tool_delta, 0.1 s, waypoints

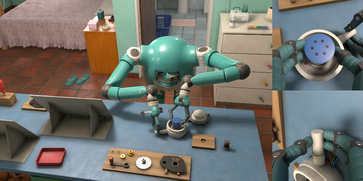R 56 1126 1202, 10 80 -60, -13 61 79, 15, tips 0 -16 144, 12 16 145, -12 17 145. L 170 1068 1218, -31 73 -61, -88 1 47, 43, tips 0 34 145, 12 -26 146, -12 -26 146. Base. Camera 1155, -4 57 82, 100 6 0

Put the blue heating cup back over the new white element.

R500500499500500500486t500523489i500481492m500480491 L500500500500500500485t500481495i500514496m500515496 B500500500
